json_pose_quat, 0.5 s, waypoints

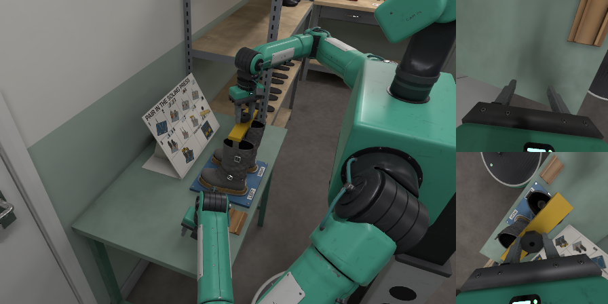R 463 -241 305, 0 0 -100, 63 78 0, 42. L 477 135 76, 30 -8 -95, -95 -5 -30, 67. Base. Camera 198 667 906, 26 -73 -63, -93 -36 4
{"right": {"position": [0.463, -0.241, 0.305], "rotation": [0.001, -0.334, -0.942, 0.000], "gripper": 0.042}, "left": {"position": [0.477, 0.135, 0.076], "rotation": [0.076, -0.712, 0.684, -0.137], "gripper": 0.067}, "base": [0.000, 0.000, 0.000]}

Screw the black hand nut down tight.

{"right": {"rotation": [0.000, -0.760, -0.650, 0.002], "gripper": 0.032}}
